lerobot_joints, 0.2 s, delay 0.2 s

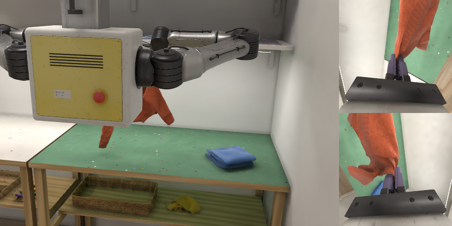R joints 103 46 -91 134 62 -73 -2, 469 -115 1221, 62 26 -74, 77 0 64, 4. L joints 98 48 -86 134 62 -75 -6, 469 127 1221, 62 -26 -74, -77 0 -64, 4. Torso joints 506. Base. Camera -984 -388 1456, 95 13 -29, 14 -99 3
{"right_j1.pos": 102.8, "right_j2.pos": 46.3, "right_j3.pos": -91.4, "right_j4.pos": 133.6, "right_j5.pos": 62.3, "right_j6.pos": -72.8, "right_j7.pos": -1.9, "right_grip.pos": 5, "left_j1.pos": 97.7, "left_j2.pos": 48.4, "left_j3.pos": -85.7, "left_j4.pos": 134.0, "left_j5.pos": 62.2, "left_j6.pos": -75.3, "left_j7.pos": -5.6, "left_grip.pos": 5, "t1.pos": 505.8, "forward.pos": 0.0, "left.pos": 0.0, "turn_left.pos": 0.0}

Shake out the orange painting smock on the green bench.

{"right_j1.pos": 101.3, "right_j2.pos": 47.0, "right_j3.pos": -92.2, "right_j4.pos": 133.6, "right_j5.pos": 60.4, "right_j6.pos": -72.0, "right_j7.pos": -2.2, "right_grip.pos": 6, "left_j1.pos": 96.2, "left_j2.pos": 50.0, "left_j3.pos": -86.3, "left_j4.pos": 134.1, "left_j5.pos": 60.6, "left_j6.pos": -73.9, "left_j7.pos": -6.8, "left_grip.pos": 0, "t1.pos": 505.9, "forward.pos": 0.0, "left.pos": 0.2, "turn_left.pos": 0.0}
